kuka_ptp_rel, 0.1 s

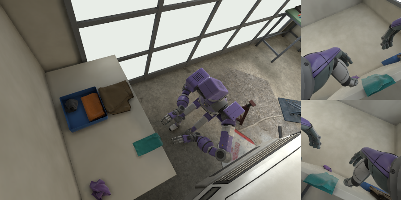R joints 9 14 -29 127 -93 -29 94, 451 -77 80, 90 10 -42, 43 -7 90, 53, tips 15 13 124, 21 81 125, 4 81 125, -13 82 121. L joints 108 43 -140 124 -64 -91 134, 477 81 81, 82 -39 -41, -42 8 -91, 53, tips 15 -13 124, 21 -81 125, 4 -81 125, -13 -82 121. Torso joints 370. Base. Camera 1024 139 1469, -38 -30 -87, -80 58 15

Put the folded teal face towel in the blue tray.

R: PTP_REL {A1 2.48, A2 2.22, A3 -2.97, A4 -4.42, A5 -6.76, A6 -5.12, A7 7.60}
R: GRIP(56.4)
L: PTP_REL {A1 -3.95, A2 -1.00, A3 1.96, A4 -4.71, A5 -4.49, A6 -1.50, A7 0.96}
L: GRIP(56.7)
L: SET_thumb({thumb_x 0.0, thumb_y 1.5, thumb_z 0.0})
L: SET_index({index_x 0.0, index_y -1.1, index_z 0.0})
